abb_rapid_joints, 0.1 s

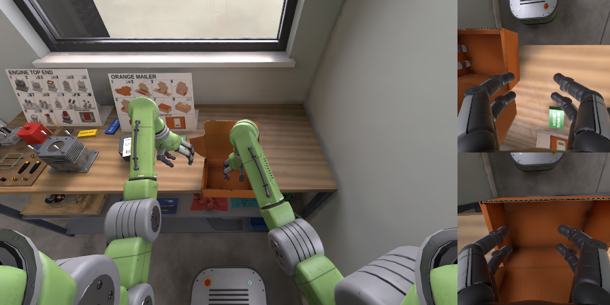R joints -21 -17 79 51 53 -141 -14, 484 -45 945, 7 0 -100, 2 100 0, 80, tips 18 -48 147, 18 48 147, -18 48 147, -18 -48 147. L joints 7 -6 85 34 76 -150 -30, 526 194 987, -1 -23 -97, 2 97 -23, 63, tips 19 40 147, 18 -40 146, -18 -40 146, -18 40 146. Torso joints 730. Base. Head 0 52. Camera 108 2 1570, 62 0 -79, 0 -100 0
T_ROB_R: MoveAbsJ [-21.4,-16.5,78.9,50.7,52.7,-140.5,-13.7], vmax, fine, tool0;
T_ROB_R: g_MoveTo 79.6;
T_ROB_R: Set_thumb [18.2,-47.8,146.7];
T_ROB_R: Set_index [18.4,47.7,146.6];
T_ROB_R: Set_middle [-18.4,47.8,147.0];
T_ROB_R: Set_ring [-18.4,-47.6,146.6];
T_ROB_L: MoveAbsJ [6.8,-6.2,84.5,33.8,76.4,-150.2,-30.4], vmax, fine, tool0;
T_ROB_L: g_MoveTo 63.4;
T_ROB_L: Set_thumb [18.7,39.9,146.9];
T_ROB_L: Set_index [18.4,-39.5,146.4];
T_ROB_L: Set_middle [-18.4,-39.7,146.4];
T_ROB_L: Set_ring [-18.4,39.7,146.4];
Set_torso [730.5];
Set_base [0.0,0.0,0.0];
Set_head [-0.1,51.9];

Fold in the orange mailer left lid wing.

T_ROB_R: MoveAbsJ [-20.1,-9.9,69.0,47.7,49.6,-133.9,-19.2], vmax, fine, tool0;
T_ROB_R: g_MoveTo 79.7;
T_ROB_R: Set_thumb [18.2,-48.1,146.7];
T_ROB_R: Set_index [18.4,48.0,146.6];
T_ROB_R: Set_middle [-18.4,48.1,147.0];
T_ROB_R: Set_ring [-18.4,-47.6,146.5];
T_ROB_L: MoveAbsJ [11.3,6.5,77.3,26.3,77.2,-148.5,-35.8], vmax, fine, tool0;
T_ROB_L: g_MoveTo 63.6;
T_ROB_L: Set_thumb [18.7,40.1,146.9];
T_ROB_L: Set_index [18.4,-39.9,146.4];
T_ROB_L: Set_middle [-18.4,-40.1,146.4];
T_ROB_L: Set_ring [-18.4,39.7,146.1];
Set_torso [727.6];
Set_base [-0.1,-0.1,0.0];
